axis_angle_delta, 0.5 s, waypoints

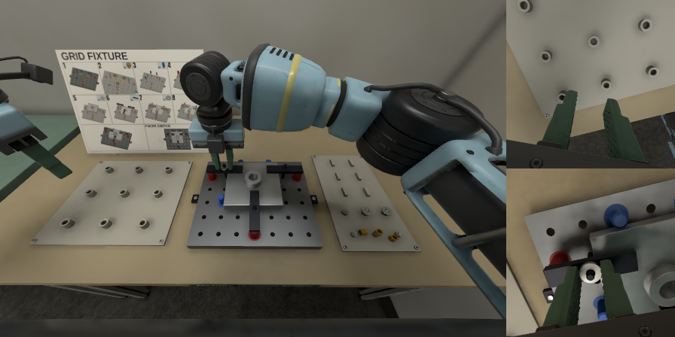R 516 75 70, -1 0 -100, -1 -100 0, 22. L 425 365 159, 0 0 -100, -51 -86 0, 29. Base. Head 0 48. Camera 213 0 389, 67 0 -74, 0 -100 0

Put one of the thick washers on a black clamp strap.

right position: 0.0 0.0 -0.1; rotation: -0.50 -0.85 -0.17 0.1; gripper: 3.7
base: 0.0 0.0 0.0
head: -0.2 0.0
